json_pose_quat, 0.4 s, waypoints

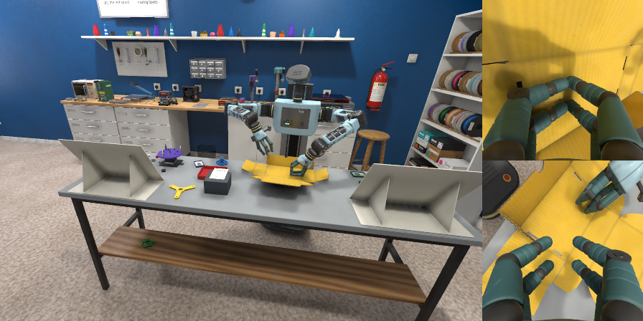R 512 -111 121, 5 51 -86, 70 59 39, 25, tips 19 -20 131, 19 21 131, -19 20 131, -19 -20 131. L 526 54 10, 1 -53 -85, 1 -85 53, 0, tips 19 11 131, 19 0 125, -19 0 124, -19 11 131. Base. Camera 1760 104 637, -87 -26 -42, -30 96 2
{"right": {"position": [0.512, -0.111, 0.121], "rotation": [0.078, -0.374, -0.889, -0.254], "gripper": 0.025, "thumb": [0.019, -0.020, 0.131], "index": [0.019, 0.021, 0.131], "middle": [-0.019, 0.020, 0.131], "ring": [-0.019, -0.020, 0.131]}, "left": {"position": [0.526, 0.054, 0.010], "rotation": [0.276, 0.961, 0.006, 0.004], "gripper": 0.000, "thumb": [0.019, 0.011, 0.131], "index": [0.019, 0.000, 0.125], "middle": [-0.019, 0.000, 0.124], "ring": [-0.019, 0.011, 0.131]}, "base": [0.000, 0.000, 0.000]}

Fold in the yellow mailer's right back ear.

{"right": {"position": [0.566, -0.150, 0.117], "rotation": [0.220, -0.558, -0.735, -0.317], "middle": [-0.019, 0.021, 0.131]}, "left": {"position": [0.525, 0.053, 0.003], "rotation": [0.275, 0.962, 0.004, 0.000], "thumb": [0.019, 0.009, 0.130], "index": [0.019, -0.007, 0.129], "middle": [-0.019, -0.009, 0.129], "ring": [-0.019, 0.008, 0.130]}}
